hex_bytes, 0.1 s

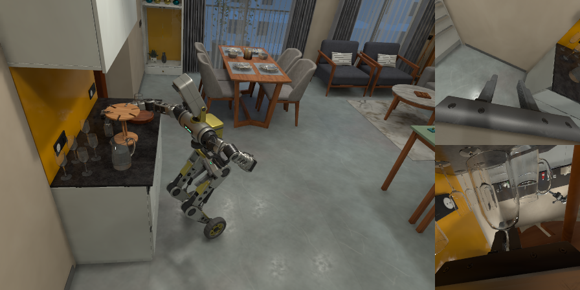R -675 1028 1682, 17 -8 -98, 98 0 17, 7. L -25 873 975, -72 64 -27, -35 0 94, 42. Base. Camera 1211, 5 57 82, 100 -9 0

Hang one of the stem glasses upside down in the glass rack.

80D84C7DF7AA820808FFC8008008008008008009D3800800800
